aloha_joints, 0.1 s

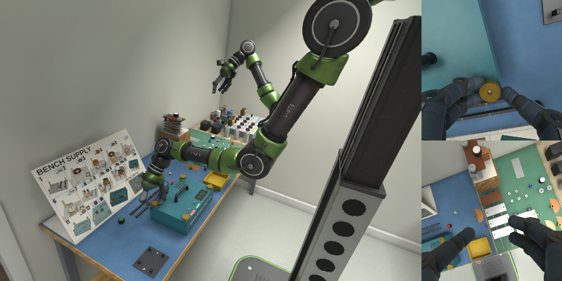R joints 17 12 128 48 -110 110, 534 -266 1243, 37 -4 -93, -26 -96 -6, 42, tips 0 -30 145, 12 29 147, -12 29 146. L joints -3 10 71 -38 -73 -98, 540 254 894, -2 -3 -100, 34 94 -3, 21, tips 0 20 144, 12 -18 146, -12 -19 146. Torso joints 828. Base. Camera 85 817 1556, 35 -82 -46, -90 -43 9
[-0.058, 0.180, 1.246, -0.664, -1.278, -1.714, 0.17, 0.000, 0.020, 0.144, 0.012, -0.018, 0.146, -0.012, -0.019, 0.146, 0.291, 0.207, 2.229, 0.831, -1.918, 1.919, 0.33, 0.000, -0.030, 0.145, 0.012, 0.029, 0.147, -0.012, 0.029, 0.146, 0.828, 0.000, 0.000, 0.000]

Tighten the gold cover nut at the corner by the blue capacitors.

[-0.058, 0.178, 1.249, -0.664, -1.276, -1.720, 0.19, 0.000, 0.021, 0.144, 0.012, -0.019, 0.146, -0.012, -0.020, 0.146, 0.291, 0.208, 2.227, 0.831, -1.918, 1.919, 0.33, 0.000, -0.030, 0.145, 0.012, 0.029, 0.147, -0.012, 0.029, 0.146, 0.828, 0.000, 0.000, 0.000]
